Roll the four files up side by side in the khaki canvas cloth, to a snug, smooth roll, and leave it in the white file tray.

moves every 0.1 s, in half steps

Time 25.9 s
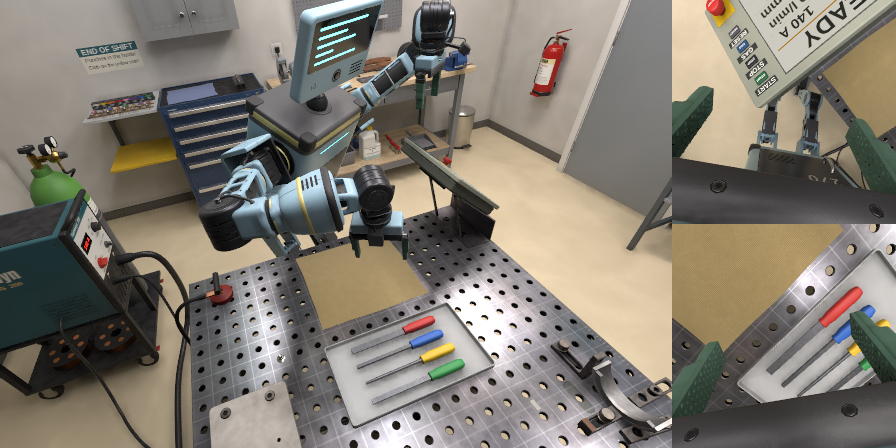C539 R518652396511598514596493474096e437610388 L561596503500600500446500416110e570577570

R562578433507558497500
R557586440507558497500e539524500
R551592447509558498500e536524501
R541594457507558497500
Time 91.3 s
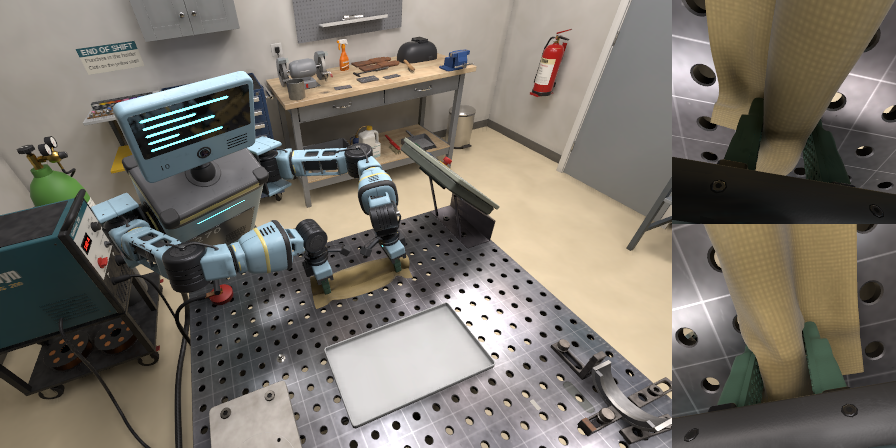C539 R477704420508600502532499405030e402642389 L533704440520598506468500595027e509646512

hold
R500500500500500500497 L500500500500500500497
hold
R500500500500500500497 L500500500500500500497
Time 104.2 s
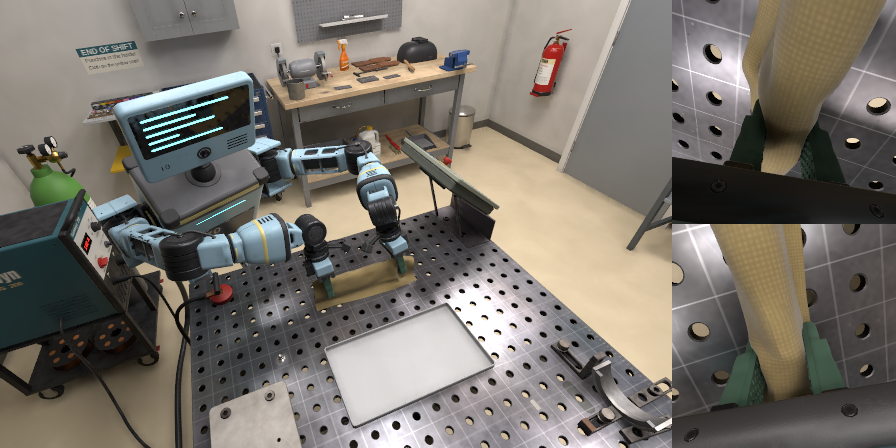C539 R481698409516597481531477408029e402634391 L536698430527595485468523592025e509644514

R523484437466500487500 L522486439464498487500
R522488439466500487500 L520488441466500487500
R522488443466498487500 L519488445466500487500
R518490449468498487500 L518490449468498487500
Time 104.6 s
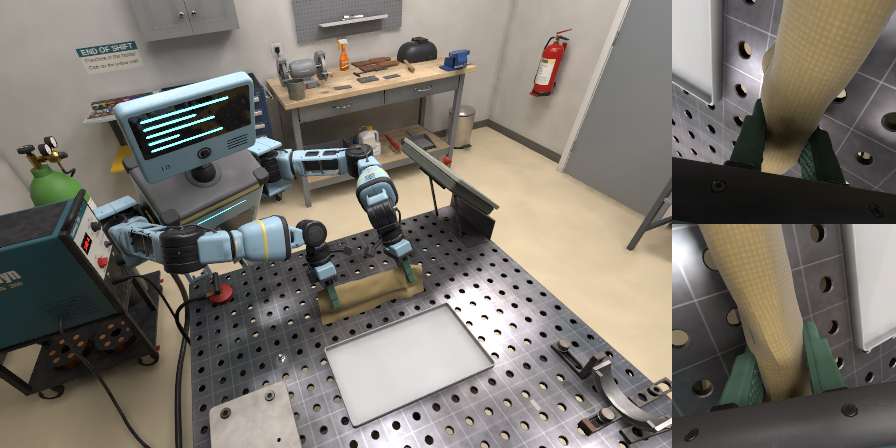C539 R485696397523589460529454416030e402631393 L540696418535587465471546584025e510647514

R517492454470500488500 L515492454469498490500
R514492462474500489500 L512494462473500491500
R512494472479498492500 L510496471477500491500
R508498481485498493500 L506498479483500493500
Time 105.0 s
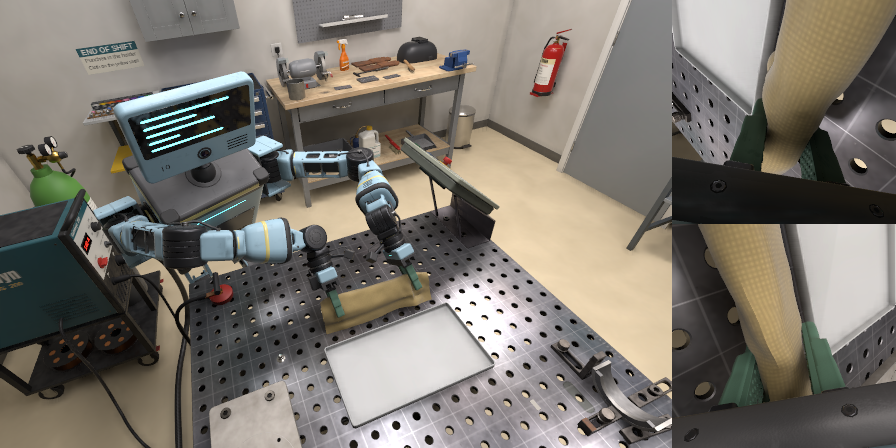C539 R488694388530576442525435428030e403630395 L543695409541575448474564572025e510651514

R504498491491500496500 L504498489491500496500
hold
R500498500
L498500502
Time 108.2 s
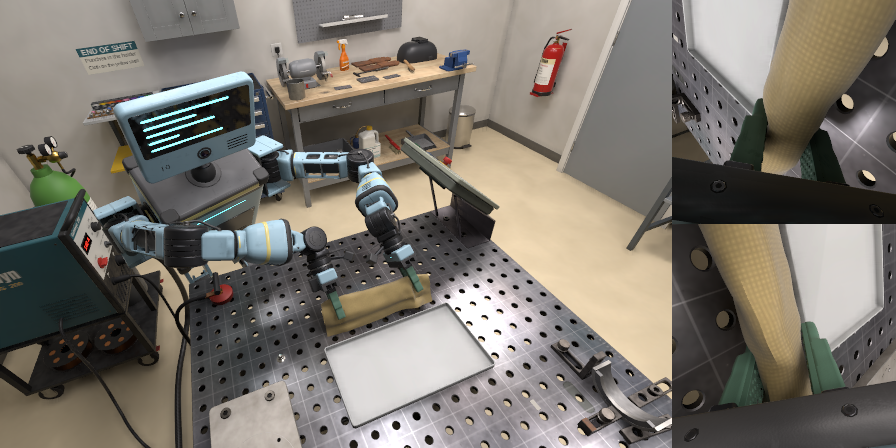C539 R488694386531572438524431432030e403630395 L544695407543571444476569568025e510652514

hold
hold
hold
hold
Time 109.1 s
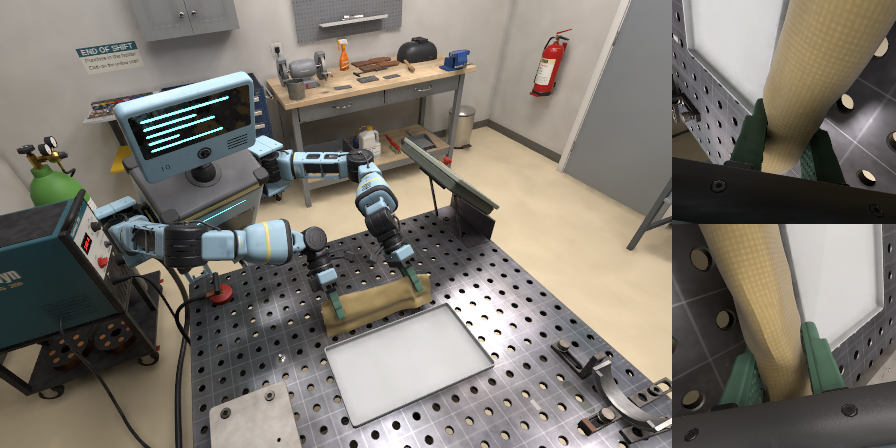C539 R488694386531572438524431432030e403630395 L544695407543571444476569568024e510652514

hold
hold
hold
hold
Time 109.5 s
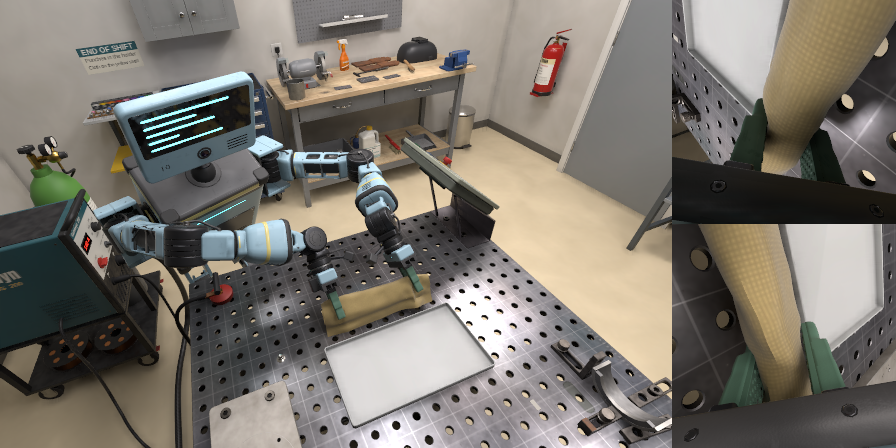C539 R488694386531572438524431432030e403630395 L544695407543571444476569568024e510652514

hold
hold
hold
hold
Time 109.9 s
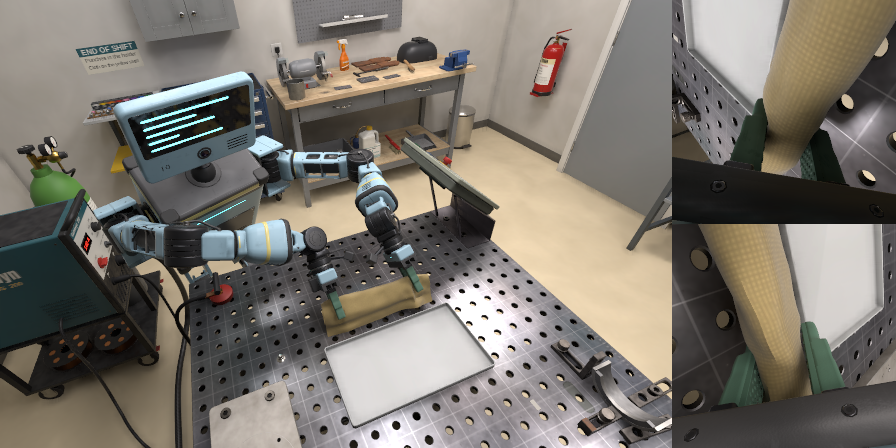C539 R488694386531572438524431432030e403630395 L544695407543571444476569568024e510652514

hold
hold
hold
hold
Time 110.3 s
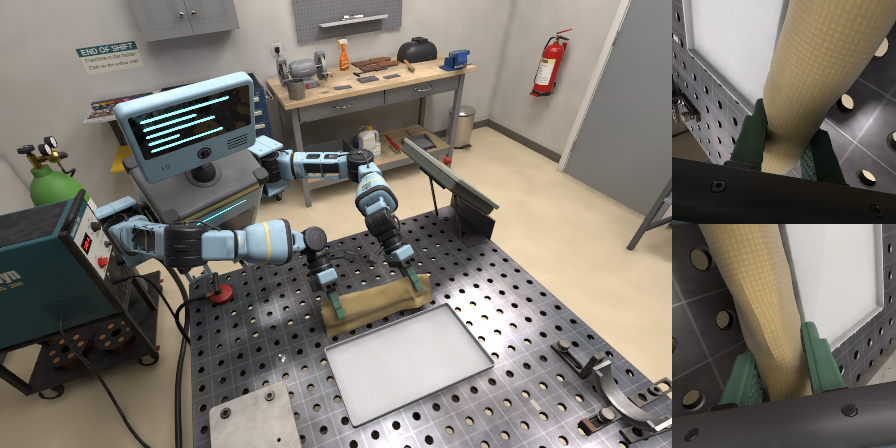C539 R488694386531572438524431432030e403630395 L544695407543571444476569568024e510652514

hold
hold
hold
hold
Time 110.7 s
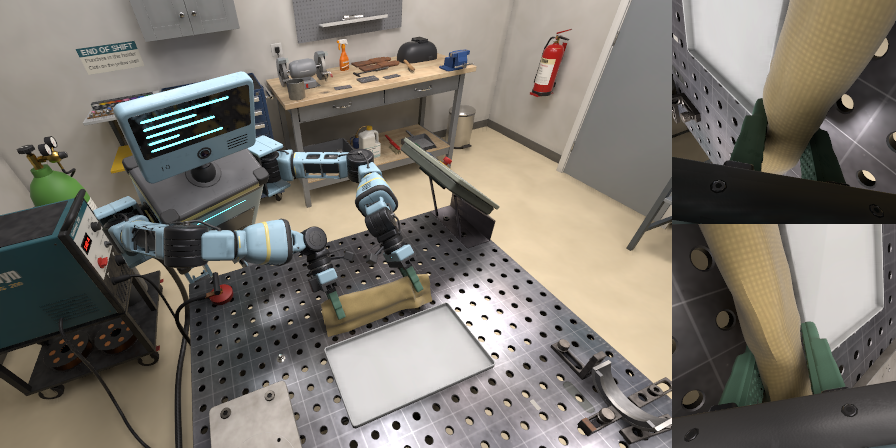C539 R488694386531572438524431432030e403630395 L544695407543571444476569568025e510652514

hold
hold
hold
hold
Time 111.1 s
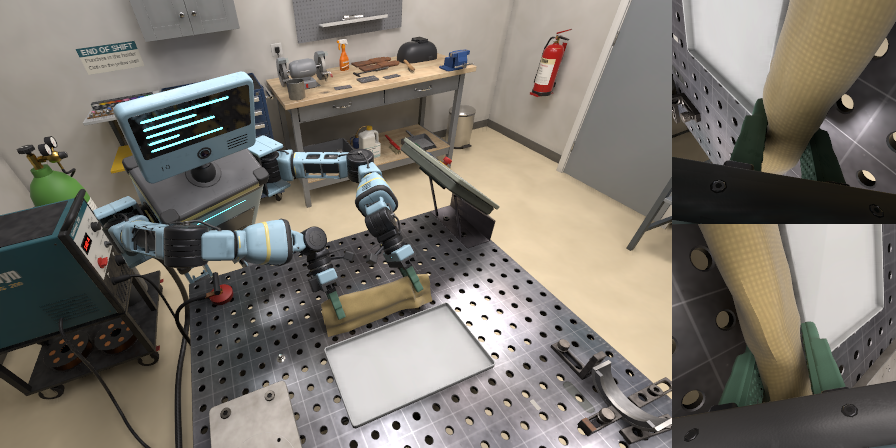C539 R488694386531572438524431432030e403630395 L544695407543571444476569568025e510652514

hold
hold
hold
hold
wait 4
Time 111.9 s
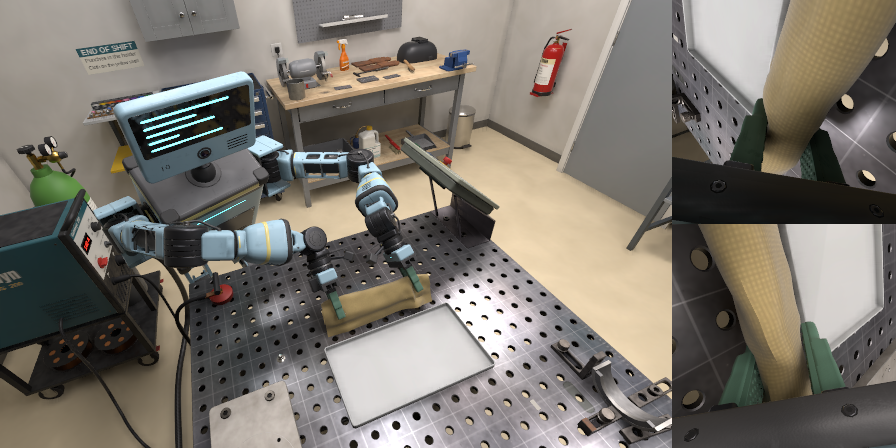C539 R488694386531572438524431432030e403630395 L544695407543571444476569568025e510652514

hold
hold
hold
hold
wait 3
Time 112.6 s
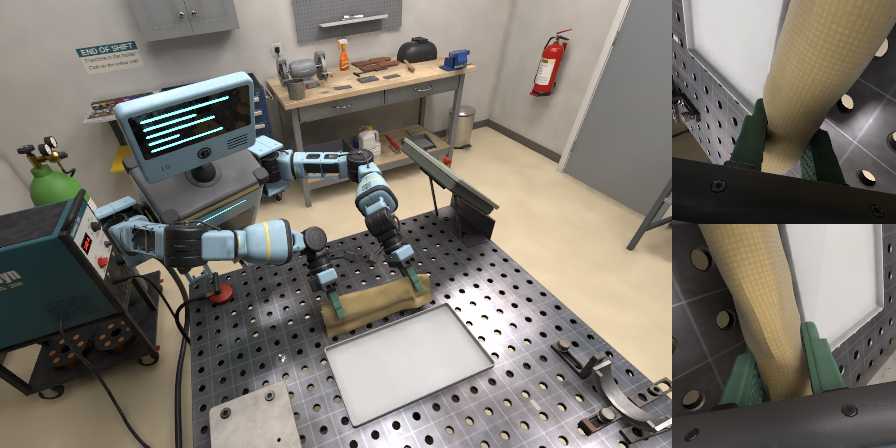C539 R488694386531572438524431432030e403630395 L544695407543571444476569568025e510652514

hold
hold
hold
hold
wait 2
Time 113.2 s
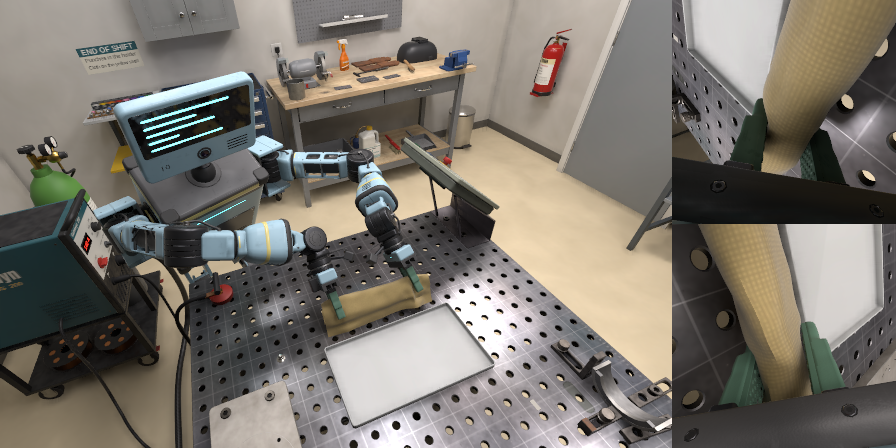C539 R488694386531572438524431432030e403630395 L544695407543571444476569568025e510652514

hold
hold
hold
hold
hold
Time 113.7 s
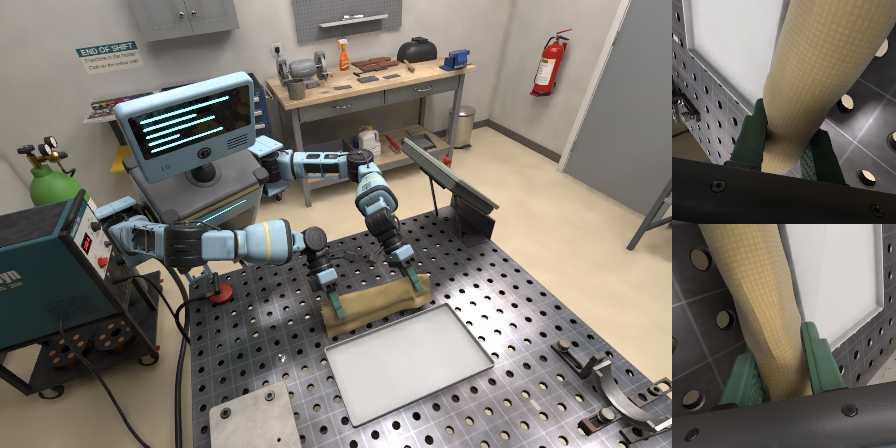C539 R488694386531572438524431432030e403630395 L544695407543571444476569568024e510652514

hold
hold
hold
hold
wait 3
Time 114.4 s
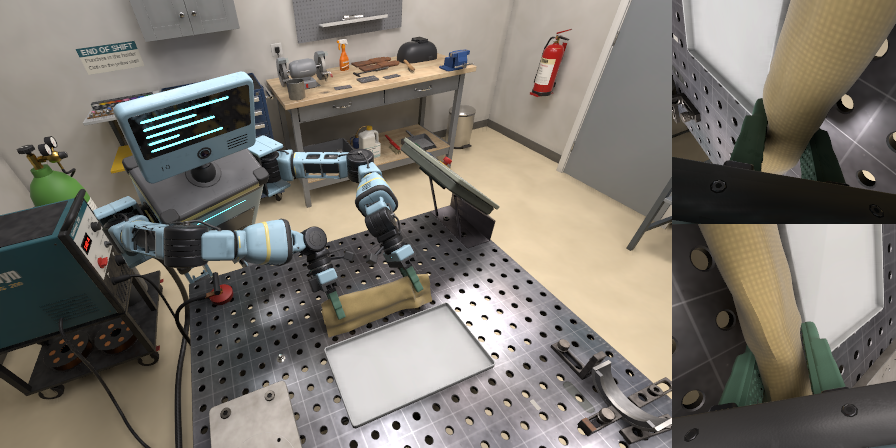C539 R488694386531572438524431432030e403630395 L544695407543571444476569568024e510652514

hold
hold
hold
hold
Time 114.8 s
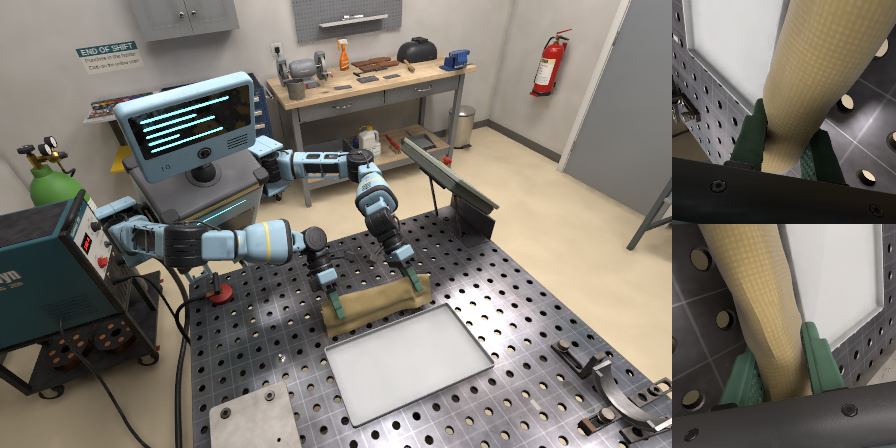C539 R488694386531572438524431432030e403630395 L544695407543571444476569568024e510652514

hold
hold
hold
hold
hold
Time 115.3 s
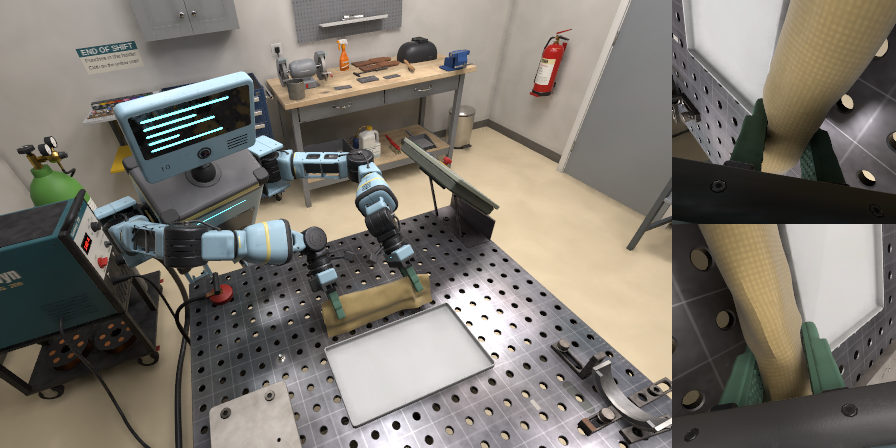C539 R488694386531572438524431432030e403630395 L544695407543571444476569568024e510652514

hold
hold
hold
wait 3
R505498487 L505496487
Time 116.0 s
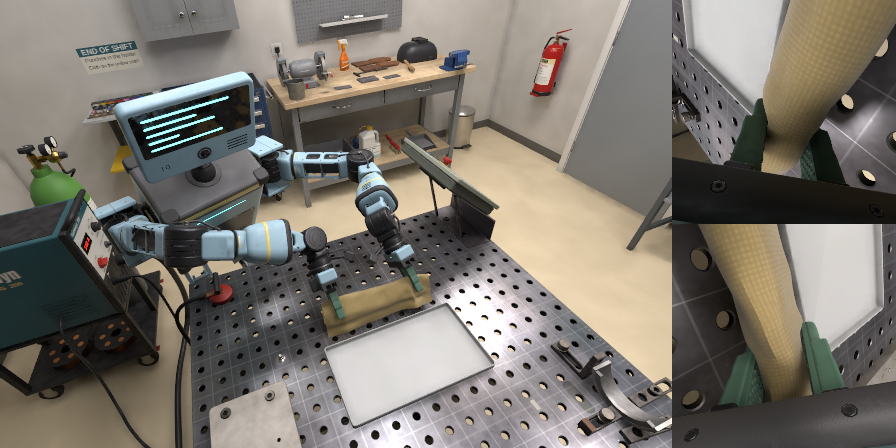C539 R488694386531572438524431432030e403630395 L544695407543571444476569568024e510652514

R512496470 L512496470
R517498454 L517498454
R521500447 L519500447
R522500443498498500500 L520502443
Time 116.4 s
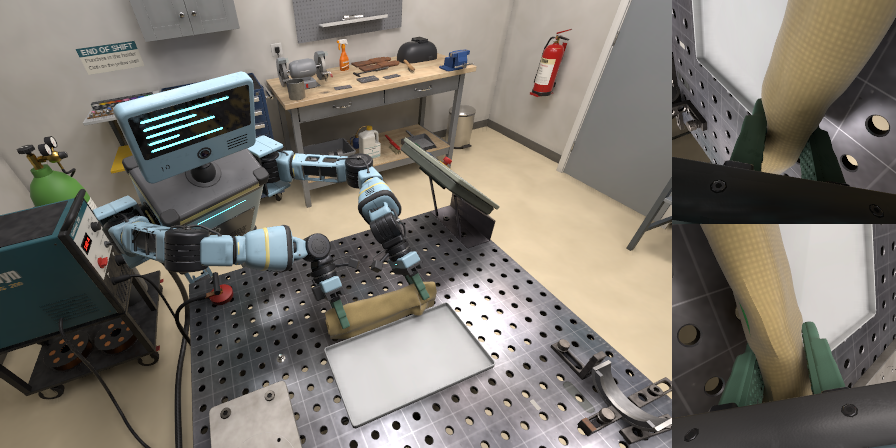C539 R492694377531572438524431432030e403633394 L547694398543571444475569568024e508653505

R521502445 L519502445498500500500
R518508453 L518508453
R515514464 L514512462e483502452
R512516470 L513516468
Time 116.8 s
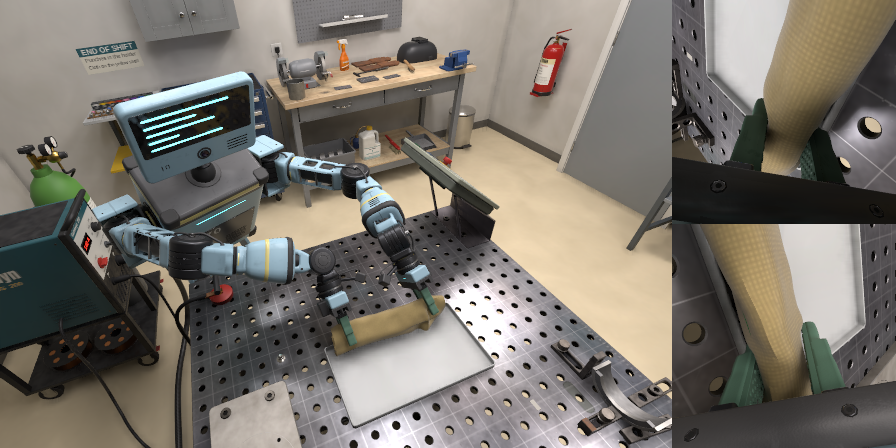C539 R495696366531572438525431432030e404638393 L551697387542571443475569568024e504654492

R512514472 L512512470
R510510469 L510512469
R513506468 L511506467
R512502470 L510502469
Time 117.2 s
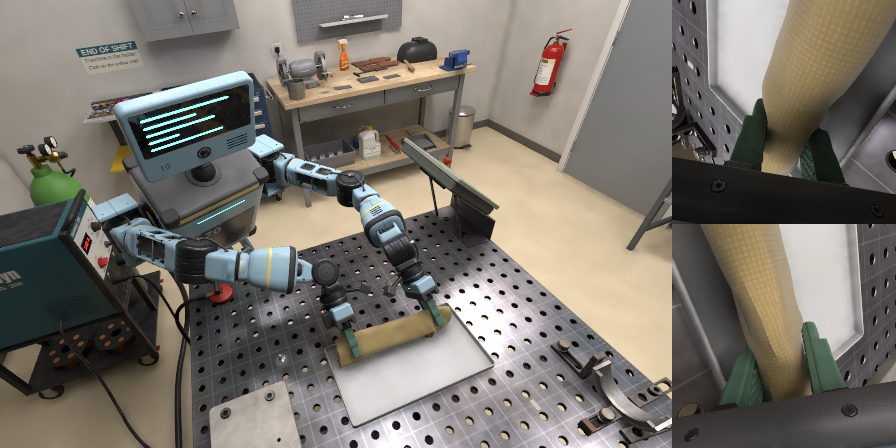C539 R498698359532572438525431432030e405642394 L553699381542570443476569568024e499656483

R509500475 L509502473
R508500481 L508502479
R505502485 L505502485
R504502493
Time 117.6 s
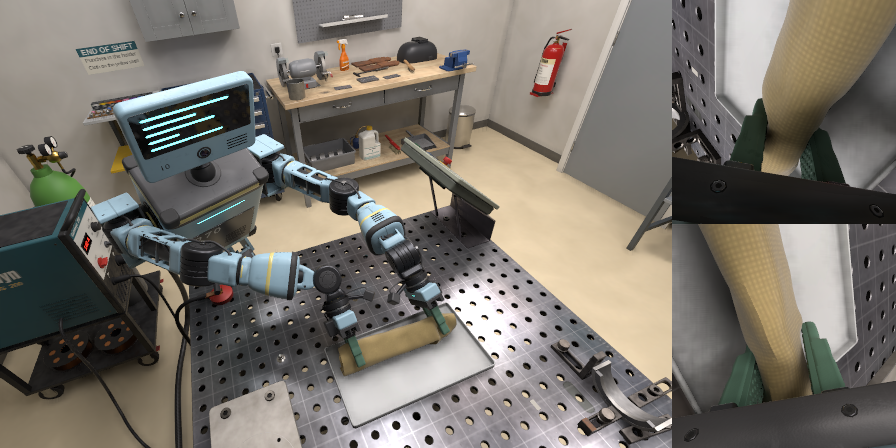C539 R499699355532572438525430432030e407646396 L555700376543570443476569568024e494657475

L500498498
hold
hold
hold
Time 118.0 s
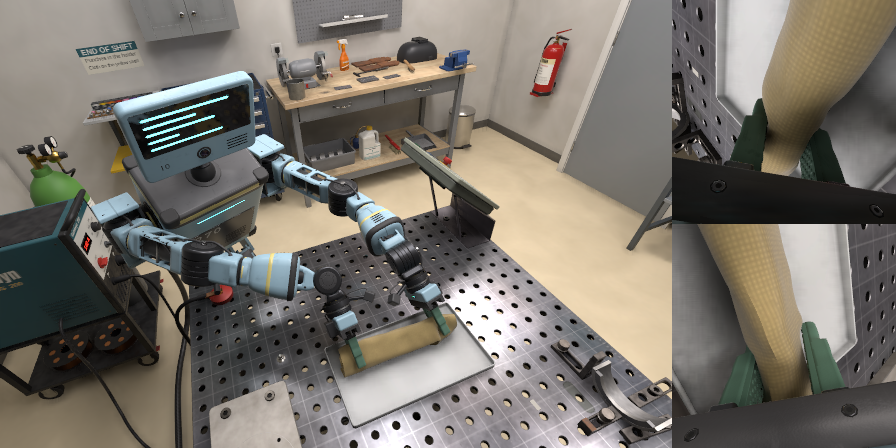C539 R500699354532571438524430433030e407646396 L555700376543570443476570568024e494657474

hold
hold
R502498500 L500498498
hold
L500498500
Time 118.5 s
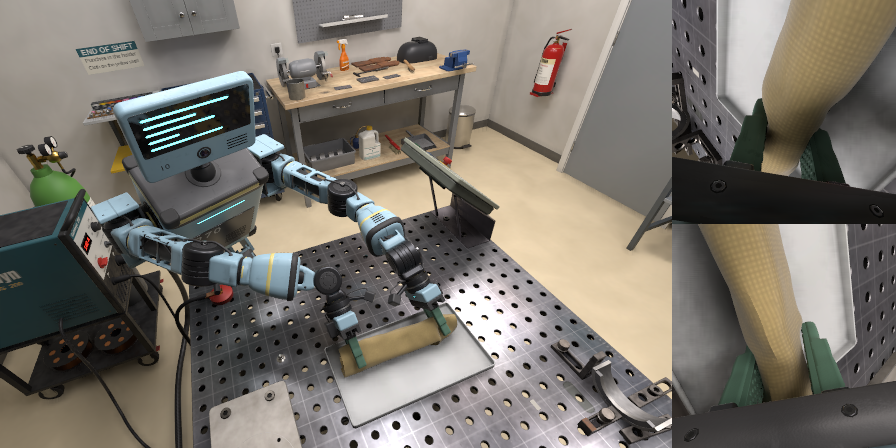C539 R500699354532572438524430432030e407646396 L555699375543570443476570568024e493657473

hold
hold
hold
hold
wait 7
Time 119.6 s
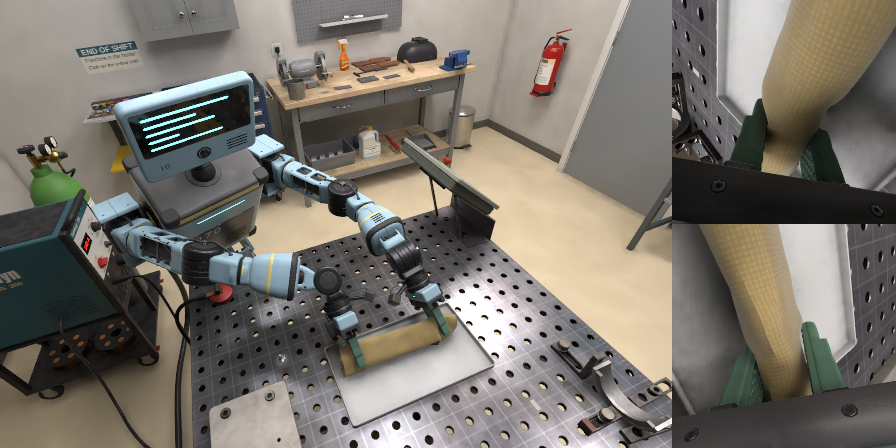C539 R500699354532571438524430433030e407646396 L555699375543570443476570568024e493657474

hold
hold
hold
hold
hold
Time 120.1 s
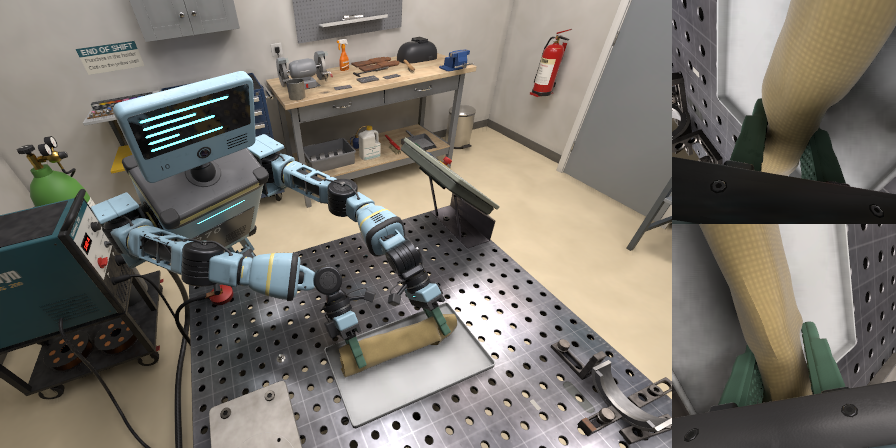C539 R500699354532571438524430433030e407646396 L555699375543570443476570568024e493657474

hold
hold
hold
hold
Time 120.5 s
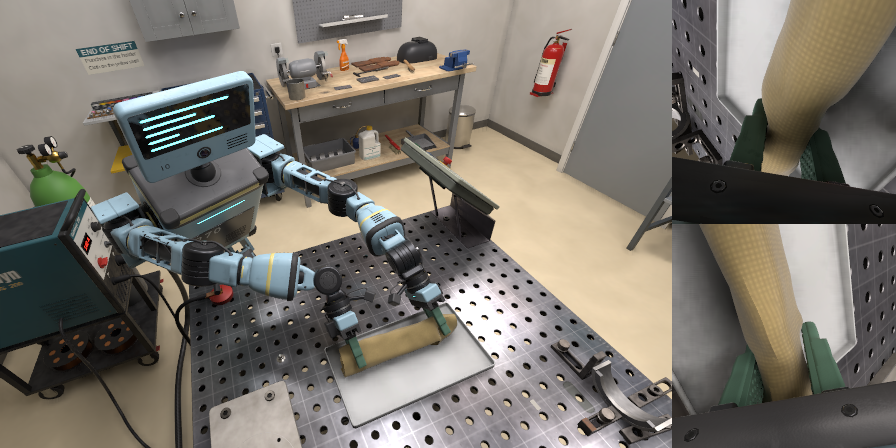C539 R500699354532571438524430433030e407646396 L555699375543570443476570568024e493657474

hold
hold
hold
hold
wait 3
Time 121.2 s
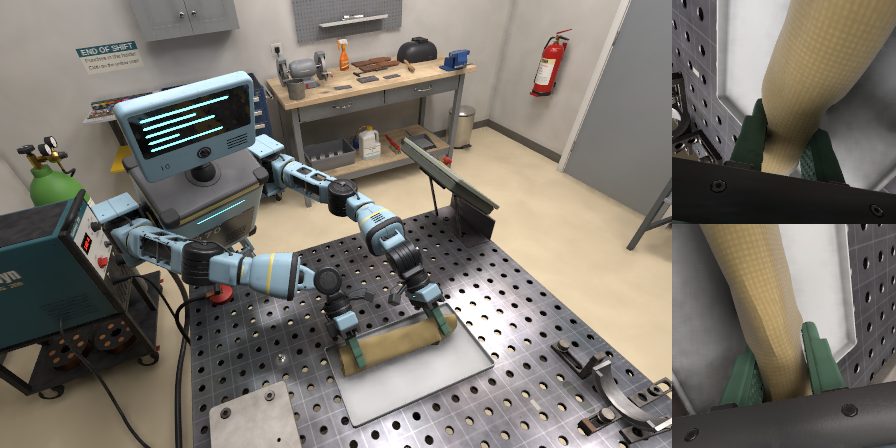C539 R500699354532571438524430433030e407646396 L555699375543570443476570568024e493657474

hold
hold
hold
hold
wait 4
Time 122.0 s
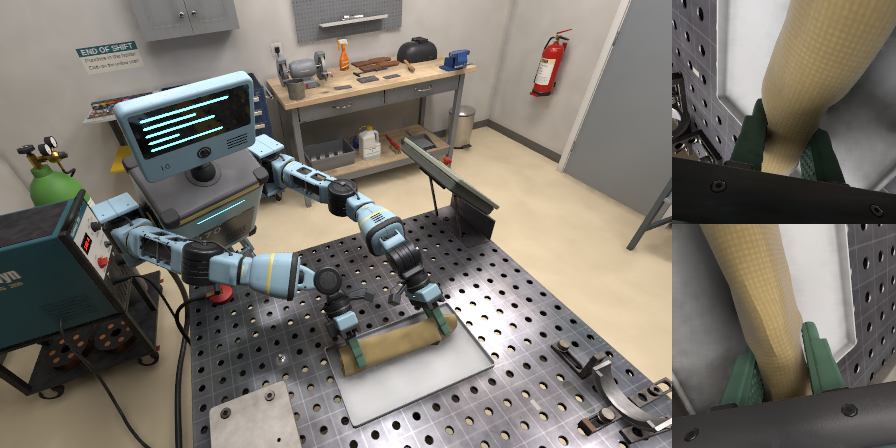C539 R500699354532571438524430433030e407646396 L555699375543570443476570568024e493657474

hold
hold
hold
hold
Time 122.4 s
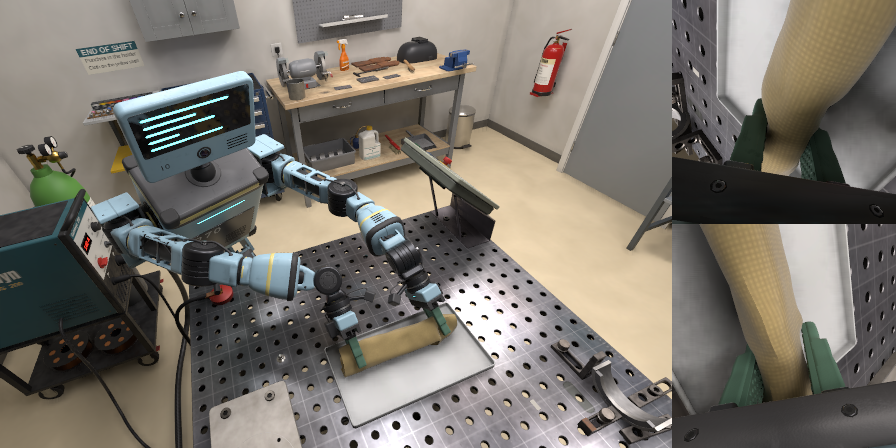C539 R500699354532571438524430433030e407646396 L555699375543570443476570568024e493657474

hold
hold
hold
hold
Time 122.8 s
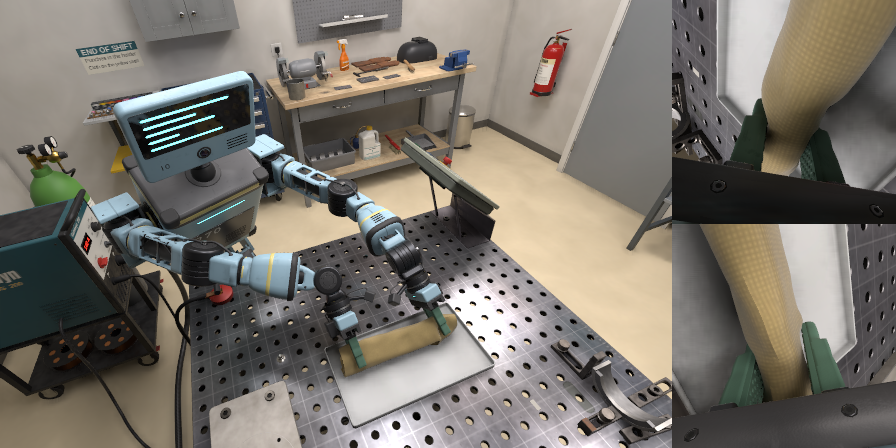C539 R500699354532571438524430433030e407646396 L555699375543570443476570568024e493657474

hold
hold
hold
R500498500500500500510 L500500498500500500510
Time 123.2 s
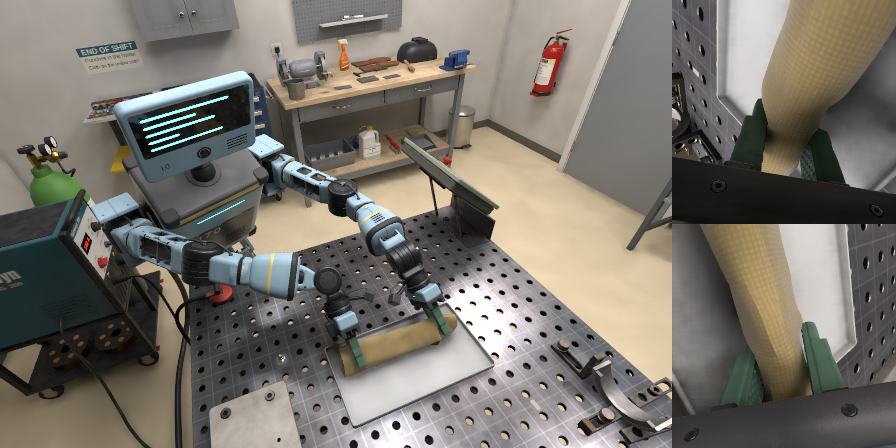C539 R500699354532571438524430433030e407646396 L555699375543570443476570568024e493657474

R500496498502500500514 L501498496500500500514
R501494496 L501496494
R501496496500500500510 L501498494502500500510
R501494496 L501496496
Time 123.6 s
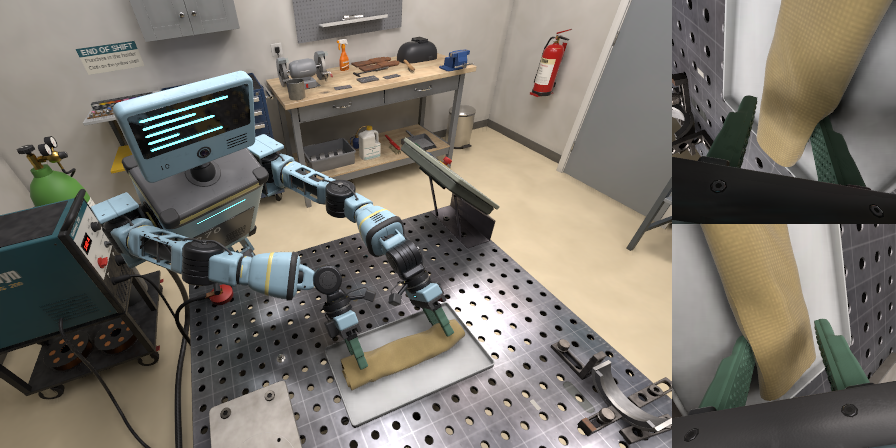C539 R500697354532572438524431432053e407646397 L556698374543570443476570568048e491656471

R500496502500500500509 L500498502500500502509
R499492506 L497494505
R498496510500500500507 L496496507500500500507
R496492509 L498494512
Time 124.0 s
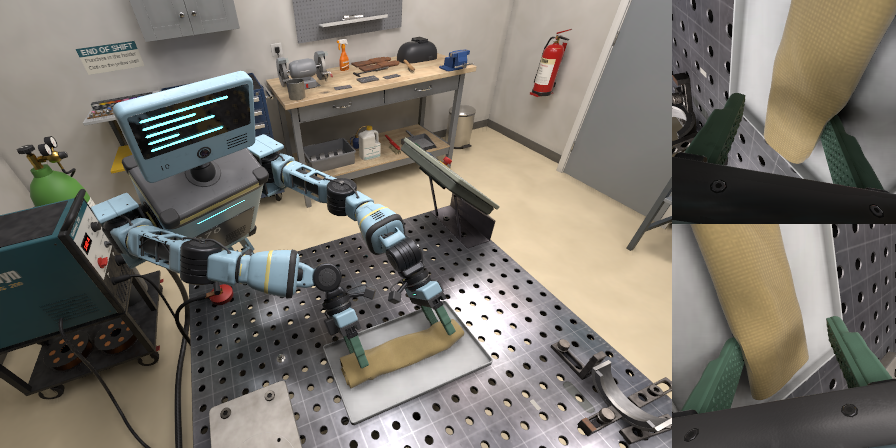C539 R500696355532572438524431432069e407644396 L555697375543570443475570568064e493656473

R494494511 L495494513500500500503
R493490513 L495490515
R493488513 L495488515
R496492509 L496492509
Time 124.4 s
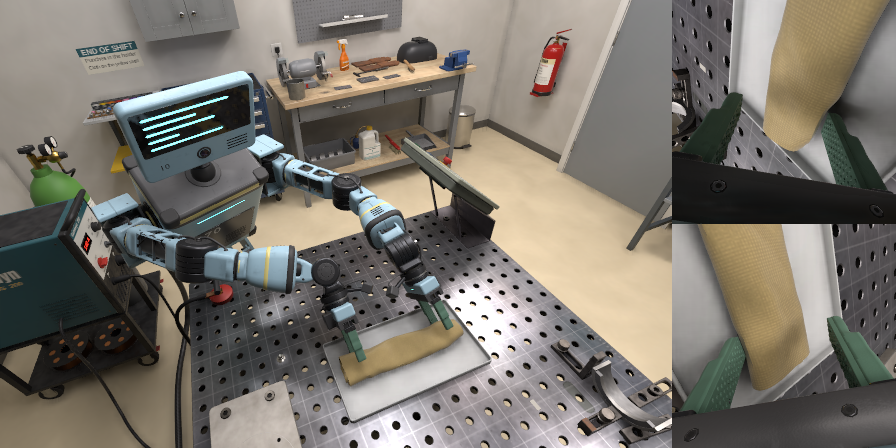C539 R499694358532572438524430432069e405641395 L554695378543570443475570567067e497655479

R499498504500500500503
hold
hold
hold
hold
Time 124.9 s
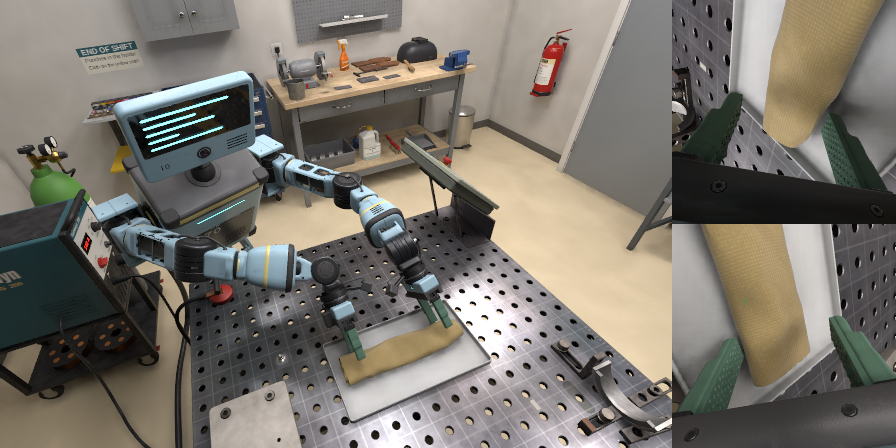C539 R498694358532572438524430432072e405641395 L554695379543570443475570568067e498655480

R497486504 L499486506
R494470509 L494468511
R487450516 L488450518
R479440522 L479442524e521464537
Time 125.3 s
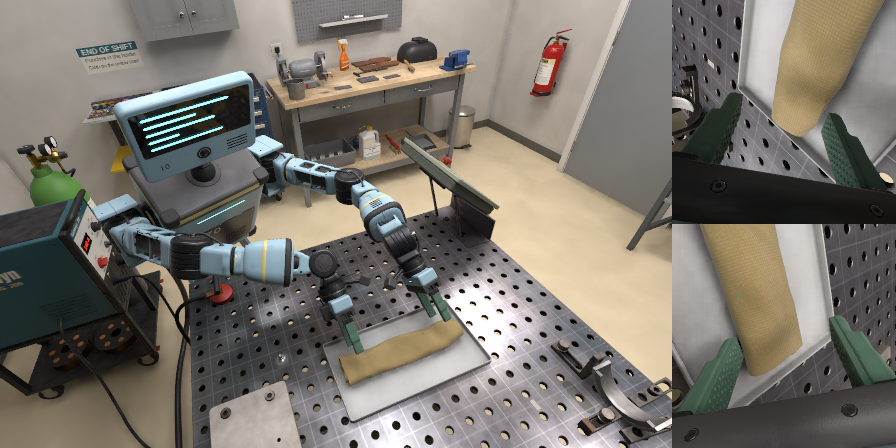C539 R497688360532572438524430432072e404636393 L552689381543570443475570568067e500652484

R467432530e472436486 L467432530e521454549
R454430536 L454428536
R444426538 L445426540
R438438537 L437438539
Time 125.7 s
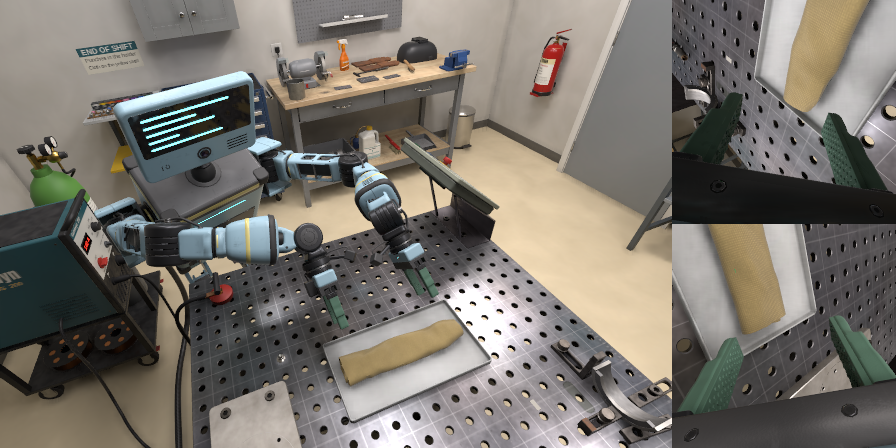C539 R488673368532571438524430433072e396622389 L544674388543570443475570567067e505642495

R438446533 L438444535
R443458529 L443456529
R453466523 L453466523
R464476517 L464474517
